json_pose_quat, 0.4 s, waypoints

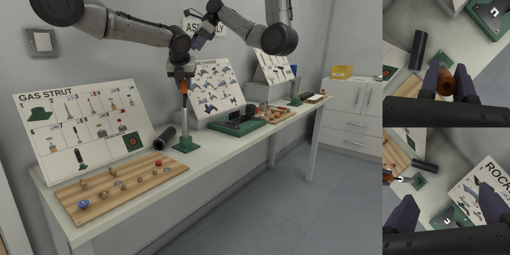R 304 -165 1168, 37 44 -82, 76 -65 0, 94. L 210 27 1037, 25 -45 -86, -89 -46 -1, 25. Base. Camera -330 670 1168, 59 -73 -34, -79 -62 -3
{"right": {"position": [0.304, -0.165, 1.168], "rotation": [0.126, -0.866, -0.402, -0.272], "gripper": 0.094}, "left": {"position": [0.210, 0.027, 1.037], "rotation": [0.135, 0.823, -0.500, 0.232], "gripper": 0.025}, "base": [0.000, 0.000, 0.000]}

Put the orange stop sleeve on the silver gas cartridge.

{"left": {"position": [0.211, 0.027, 0.993], "gripper": 0.018}}
